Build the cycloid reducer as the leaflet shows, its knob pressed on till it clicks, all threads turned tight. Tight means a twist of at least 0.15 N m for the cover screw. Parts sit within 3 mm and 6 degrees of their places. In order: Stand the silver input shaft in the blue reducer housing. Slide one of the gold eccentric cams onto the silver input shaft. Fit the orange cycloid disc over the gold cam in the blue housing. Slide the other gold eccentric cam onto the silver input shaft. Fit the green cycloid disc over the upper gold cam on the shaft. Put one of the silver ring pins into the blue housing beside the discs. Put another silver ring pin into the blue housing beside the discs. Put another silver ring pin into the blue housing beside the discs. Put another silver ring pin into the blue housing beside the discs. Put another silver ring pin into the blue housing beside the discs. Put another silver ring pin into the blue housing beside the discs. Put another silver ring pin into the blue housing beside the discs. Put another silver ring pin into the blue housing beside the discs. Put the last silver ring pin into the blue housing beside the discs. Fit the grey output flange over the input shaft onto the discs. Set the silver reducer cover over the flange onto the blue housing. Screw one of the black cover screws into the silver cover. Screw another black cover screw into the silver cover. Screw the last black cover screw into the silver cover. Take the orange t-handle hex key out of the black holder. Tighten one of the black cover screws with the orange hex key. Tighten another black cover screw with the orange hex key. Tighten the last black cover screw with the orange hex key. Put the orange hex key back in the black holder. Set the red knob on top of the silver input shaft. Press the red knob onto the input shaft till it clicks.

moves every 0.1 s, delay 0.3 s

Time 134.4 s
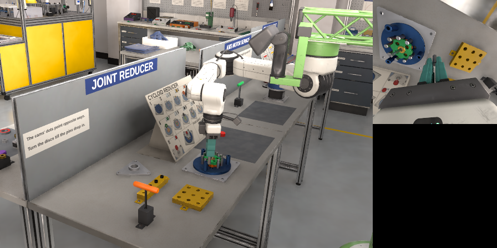C521 R531650565499600500509500400010e549581645

R502511509
R501507502
hold
R500500499
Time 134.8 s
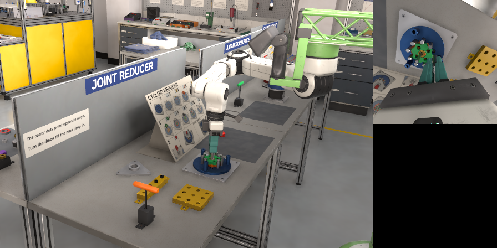C521 R534654580500600500509500400010e562583657

hold
hold
hold
R500503500
R499507500
